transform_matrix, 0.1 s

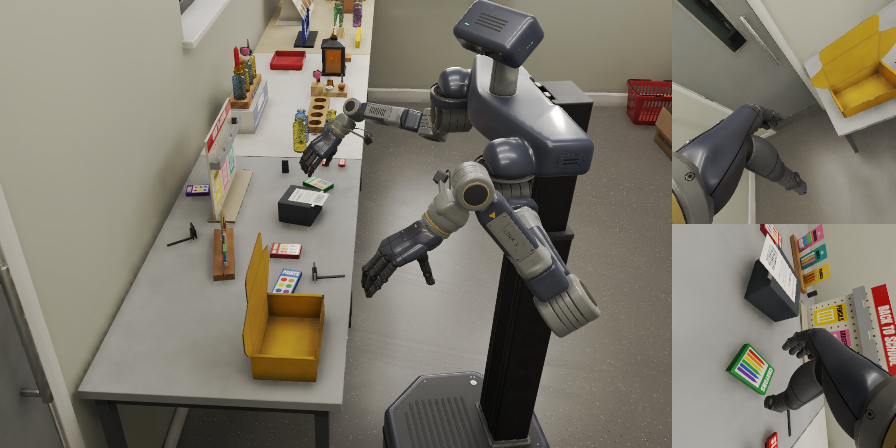R 415 -639 77, 29 -30 -91, 71 71 0, 81, tips 15 -1 124, 21 95 125, 4 95 125, -12 95 122, -28 96 106. L 336 424 400, 0 0 -100, -100 0 0, 96, tips 15 12 123, 21 -106 124, 4 -106 125, -13 -107 122, -28 -104 102. Base. Camera 545 1393 1172, -8 -83 -55, -100 10 -1
right matrix: -0.643 0.708 0.293 0.415 0.642 0.706 -0.299 -0.639 -0.419 -0.004 -0.908 0.077; gripper: 0.081; thumb: 0.015 -0.001 0.124; index: 0.021 0.095 0.125; middle: 0.004 0.095 0.125; ring: -0.012 0.095 0.122; little: -0.028 0.096 0.106
left matrix: 0.000 -1.000 -0.002 0.336 -1.000 0.000 -0.001 0.424 0.001 0.002 -1.000 0.400; gripper: 0.096; thumb: 0.015 0.012 0.123; index: 0.021 -0.106 0.124; middle: 0.004 -0.106 0.125; ring: -0.013 -0.107 0.122; little: -0.028 -0.104 0.102
base: 0.000 0.000 0.000

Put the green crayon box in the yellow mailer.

right matrix: -0.642 0.708 0.293 0.415 0.642 0.706 -0.299 -0.639 -0.418 -0.004 -0.908 0.061; gripper: 0.074; thumb: 0.015 0.004 0.125; index: 0.021 0.091 0.125; middle: 0.004 0.093 0.125; ring: -0.012 0.092 0.122; little: -0.028 0.092 0.108
left matrix: 0.000 -1.000 -0.001 0.337 -1.000 0.000 -0.001 0.424 0.001 0.001 -1.000 0.400
